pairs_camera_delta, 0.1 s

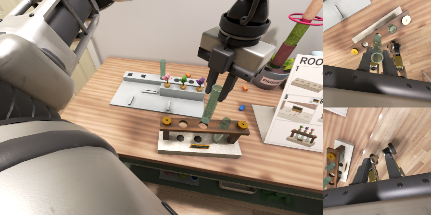R 319 98 244, 0 65 76, 51 65 -56, 36. L 125 -36 331, 0 65 76, 66 57 -49, 24. Base. Head 40 49. Camera 479, 0 -66 -76

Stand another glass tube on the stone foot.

R: position x=+0 y=+0 z=+0 | L: position x=+1 y=+9 z=+9 rotation rx=-0.3 ry=+0.0 rz=+0.0 grip=-2
